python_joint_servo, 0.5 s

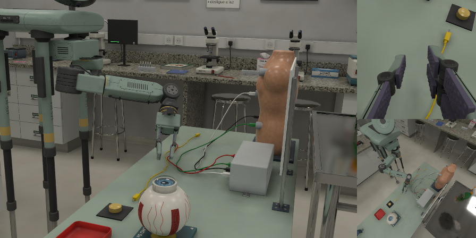R joints 74 99 -97 108 -130 96 100, 729 -345 859, 22 -72 -66, -92 -37 10, 29. Torso joints 602. Base. Camera 1152 -1490 1294, -31 92 -25, 95 32 3
arm.servo_j([1.291, 1.736, -1.691, 1.888, -2.264, 1.671, 1.744])
arm.gripper.move(0.029)
torso.move(0.602)
base.move(0.000, 0.000, 0.000)

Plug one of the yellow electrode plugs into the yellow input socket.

arm.servo_j([1.245, 1.682, -1.751, 1.590, -2.236, 1.750, 1.796])
